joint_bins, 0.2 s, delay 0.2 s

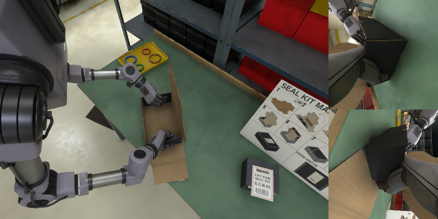R joints -29 6 96 -110 36 35, 337 -139 24, 73 -8 -68, 10 100 -1, 0, tips 13 38 124, 21 51 124, 5 52 124, -11 52 121, -29 51 110. L joints -23 3 98 -124 48 39, 356 100 32, 73 0 -69, 9 99 9, 4, tips 13 -37 123, 21 -56 124, 5 -56 124, -11 -55 121, -30 -55 109. Torso joints 618. Base. Camera 275 -452 841, 8 52 -85, 96 -26 -6

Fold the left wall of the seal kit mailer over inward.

128 128 128 128 128 128 0 128 128 128 128 128 128 128 128 128 128 128 128 128 128 128 129 129 122 140 127 120 0 130 128 128 128 126 129 128 128 128 128 129 127 128 128 128 128 128 128 128
